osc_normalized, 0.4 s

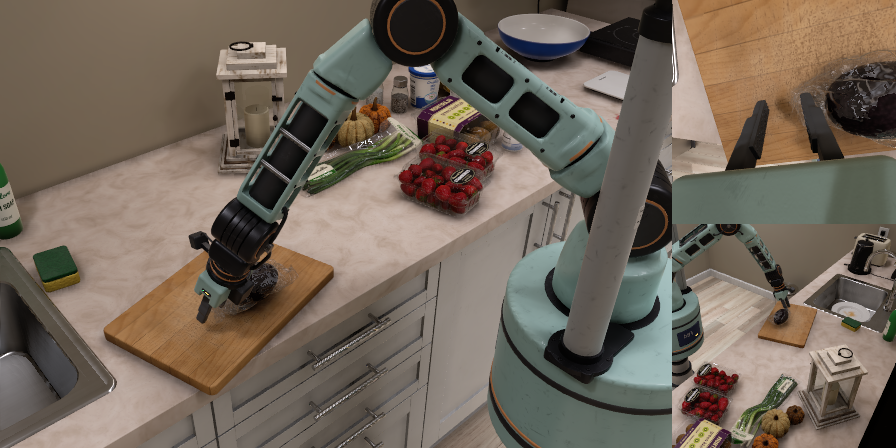R 483 445 50, 41 11 -91, 28 -96 0, 36. Camera -318 861 836, 62 -54 -57, -66 -75 0

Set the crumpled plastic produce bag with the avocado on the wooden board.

[-0.156, -0.043, 0.468, 0.000, 0.000, 0.000, -1.00]
